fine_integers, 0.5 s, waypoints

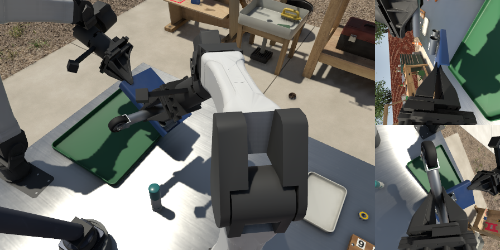R 258 3 195, -10 69 -71, 41 68 61, 22. L 355 127 169, 4 -88 -48, -9 47 -88, 3. Camera -89 -291 653, 59 32 -74, 48 -88 1
25812,320,19535,-5098,-26456,-10427,2153,35489,12734,16937,1471,-26840,16022,281

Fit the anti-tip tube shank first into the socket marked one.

22540,5389,18323,-1365,-25790,-10778,1142,36090,13770,17789,2935,-27024,15755,0
